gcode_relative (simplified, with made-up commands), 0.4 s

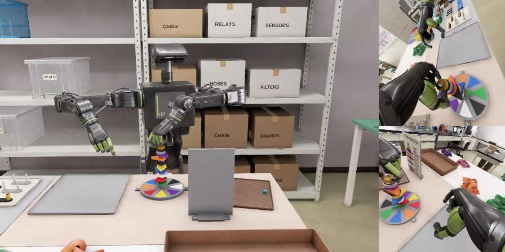R 453 -321 201, -6 37 -93, 98 17 0, 40, tips 15 9 115, 15 85 116, 6 44 74, -10 40 66, -21 39 60. L 454 -114 198, 0 0 -100, -21 98 0, 20, tips 17 -22 106, 17 -71 108, 6 -43 70, -9 -39 61, -22 -40 55. Base. Camera 1701 -311 642, -93 24 -26, 25 97 0

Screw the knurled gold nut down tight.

T1 G91 G1 X0.0 Y0.0 Z0.0 A0.0 B0.0 C0.0 S39.8
T2 G91 G1 X-0.6 Y1.0 Z0.2 A0.2 B-0.2 C34.3 S20.7
T2 M100 (index) 0.0 -1.1 0.1
T2 M100 (middle) 0.0 0.1 3.2
T2 M100 (ring) 0.1 -0.2 1.6
T2 M100 (little) -0.1 0.1 1.4
